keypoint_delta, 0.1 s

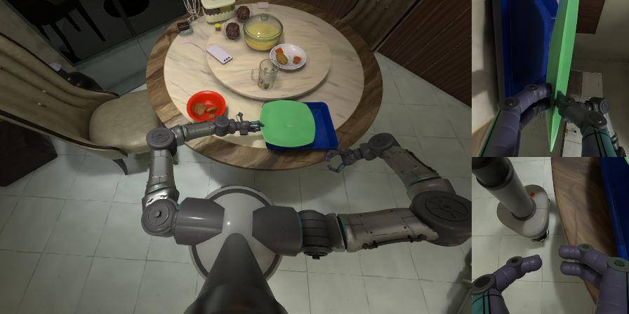R 345 567 193, -58 82 -4, -1 4 100, 13, tips 0 -12 84, 8 12 85, -8 12 84. L 108 571 361, 96 23 14, 23 -97 1, 0, tips 0 5 95, 8 -3 96, -8 -3 95. Camera 1417, 0 93 36, 100 0 0

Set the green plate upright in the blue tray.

R500500500500500495500500504i500501499m500500500 L543504508500499505500499505t500471472i500524482m500524482
